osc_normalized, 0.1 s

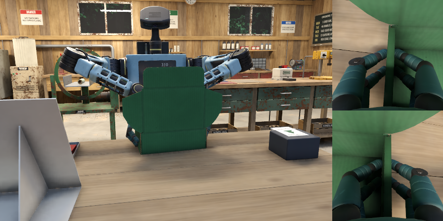R 523 -132 36, 67 -4 -74, 8 -99 13, 6, tips 19 -15 130, 19 7 130, -19 4 129, -19 -18 129. L 507 122 36, 66 13 -74, 13 -99 -6, 6, tips 19 17 130, 19 -5 130, -19 -6 130, -19 17 129. Base. Camera 1435 -177 334, -97 16 -20, 17 99 -1

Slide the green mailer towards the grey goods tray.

[0.000, 0.000, 0.000, 0.000, 0.000, 0.000, 1.00, 0.000, 0.000, 0.000, 0.000, -0.003, -0.006, 0.000, -0.009, -0.007, 0.000, -0.007, 0.005, 0.000, 0.000, 0.003, 0.000, 0.000, 0.000, 1.00, 0.000, 0.000, 0.000, 0.000, 0.000, 0.000, 0.000, 0.000, 0.000, 0.000, 0.000, 0.000, 0.000, 0.000, 0.000]
